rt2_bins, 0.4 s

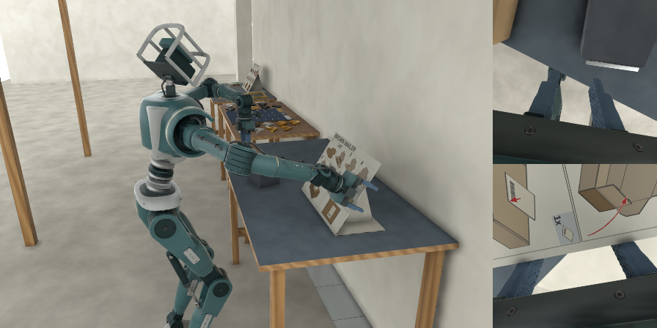R 571 -548 963, 84 -16 -51, 50 -11 86, 80. L 382 111 999, 0 1 -100, 7 -100 -1, 36. Base. Camera -276 -1580 1567, 34 88 -34, 93 -37 -2

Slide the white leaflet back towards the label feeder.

0 130 137 128 128 128 128 69 128 128 128 128 128 128 171 128 128 128
